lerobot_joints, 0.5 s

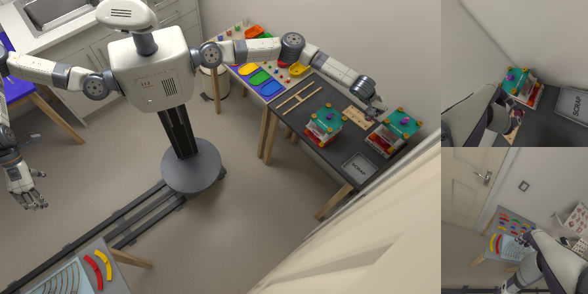R joints 41 123 -40 119 109 -46 8, 390 -486 405, 0 0 -100, 100 0 0, 96, tips 15 -12 123, 21 106 124, 4 106 125, -13 107 122, -28 104 102. L joints 42 83 -44 54 57 -60 53, 426 839 238, 0 1 -100, -27 -96 -1, 2, tips 16 -34 124, 16 -57 126, 6 -45 63, -10 -42 56, -22 -41 51. Torso joints 789. Base. Camera 891 59 1276, -46 9 -88, 30 95 -6
{"right_j1.pos": 41.0, "right_j2.pos": 123.0, "right_j3.pos": -40.4, "right_j4.pos": 119.3, "right_j5.pos": 109.1, "right_j6.pos": -46.2, "right_j7.pos": 8.1, "right_grip.pos": 100, "right_thumb_x.pos": 14.9, "right_thumb_y.pos": -12.0, "right_thumb_z.pos": 123.1, "right_index_x.pos": 21.1, "right_index_y.pos": 105.6, "right_index_z.pos": 124.2, "right_middle_x.pos": 3.9, "right_middle_y.pos": 106.3, "right_middle_z.pos": 125.3, "right_ring_x.pos": -12.6, "right_ring_y.pos": 106.7, "right_ring_z.pos": 121.6, "right_little_x.pos": -28.1, "right_little_y.pos": 104.4, "right_little_z.pos": 102.2, "left_j1.pos": 42.4, "left_j2.pos": 82.8, "left_j3.pos": -44.1, "left_j4.pos": 54.4, "left_j5.pos": 57.4, "left_j6.pos": -60.0, "left_j7.pos": 52.5, "left_grip.pos": 2, "left_thumb_x.pos": 15.6, "left_thumb_y.pos": -33.9, "left_thumb_z.pos": 124.2, "left_index_x.pos": 16.4, "left_index_y.pos": -57.1, "left_index_z.pos": 125.5, "left_middle_x.pos": 6.3, "left_middle_y.pos": -45.0, "left_middle_z.pos": 63.3, "left_ring_x.pos": -9.9, "left_ring_y.pos": -41.9, "left_ring_z.pos": 56.3, "left_little_x.pos": -21.8, "left_little_y.pos": -41.1, "left_little_z.pos": 51.3, "t1.pos": 788.6, "forward.pos": 0.0, "left.pos": 0.0, "turn_left.pos": 0.0}

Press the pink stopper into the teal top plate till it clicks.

{"right_j1.pos": 40.9, "right_j2.pos": 123.0, "right_j3.pos": -40.2, "right_j4.pos": 119.3, "right_j5.pos": 109.1, "right_j6.pos": -46.3, "right_j7.pos": 8.2, "right_grip.pos": 100, "right_thumb_x.pos": 14.9, "right_thumb_y.pos": -12.0, "right_thumb_z.pos": 123.1, "right_index_x.pos": 21.1, "right_index_y.pos": 105.6, "right_index_z.pos": 124.3, "right_middle_x.pos": 3.9, "right_middle_y.pos": 106.3, "right_middle_z.pos": 125.3, "right_ring_x.pos": -12.6, "right_ring_y.pos": 106.7, "right_ring_z.pos": 121.6, "right_little_x.pos": -28.2, "right_little_y.pos": 104.3, "right_little_z.pos": 102.2, "left_j1.pos": 30.0, "left_j2.pos": 106.6, "left_j3.pos": -65.4, "left_j4.pos": 81.0, "left_j5.pos": 80.8, "left_j6.pos": -29.2, "left_j7.pos": 48.6, "left_grip.pos": 0, "left_thumb_x.pos": 17.0, "left_thumb_y.pos": -44.9, "left_thumb_z.pos": 121.1, "left_index_x.pos": 18.1, "left_index_y.pos": -45.7, "left_index_z.pos": 121.4, "left_middle_x.pos": 6.3, "left_middle_y.pos": -45.0, "left_middle_z.pos": 63.2, "left_ring_x.pos": -9.9, "left_ring_y.pos": -42.1, "left_ring_z.pos": 55.9, "left_little_x.pos": -21.1, "left_little_y.pos": -40.3, "left_little_z.pos": 52.0, "t1.pos": 788.6, "forward.pos": 0.0, "left.pos": -0.1, "turn_left.pos": 0.0}
